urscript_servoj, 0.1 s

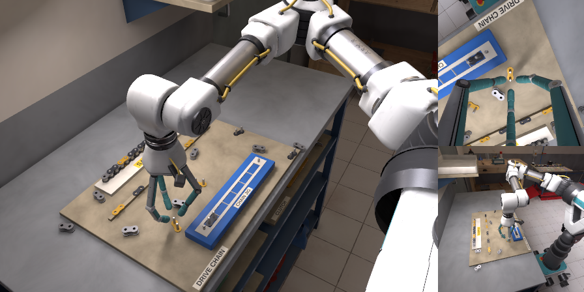R joints 110 37 -102 126 97 -80 57, 492 -64 53, 1 1 -100, 86 50 2, 24, tips 0 -18 199, 16 9 200, -16 9 200. Torso joints 276. Base. Camera 104 314 694, 43 -63 -65, -84 -54 -3
servoj([1.9225, 0.6495, -1.7840, 2.1948, 1.6866, -1.3980, 0.9899])
rq_move(221)
set_thumb([0.000, -0.018, 0.199])
set_index([0.016, 0.009, 0.200])
set_middle([-0.016, 0.009, 0.200])
set_torso([0.276])
set_base([0.000, 0.000, 0.0000])

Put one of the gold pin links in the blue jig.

servoj([1.9157, 0.6441, -1.7908, 2.1928, 1.6803, -1.3985, 0.9928])
rq_move(229)
set_thumb([0.000, -0.014, 0.199])
set_index([0.011, 0.006, 0.200])
set_middle([-0.011, 0.006, 0.200])
set_base([0.000, 0.000, -0.0001])
